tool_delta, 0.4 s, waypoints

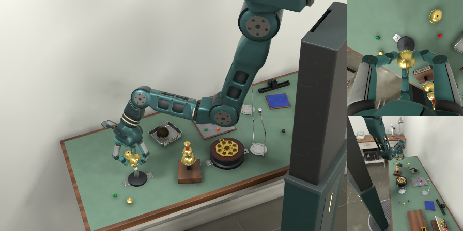R -237 1250 1251, 1 100 0, 85 -1 52, 40, tips 0 -27 152, 26 15 152, -25 15 152. Base. Camera 2179, -5 65 76, 100 8 0

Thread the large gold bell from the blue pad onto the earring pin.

R500500522500500500485t500507498i488493496m512495496 B500500500
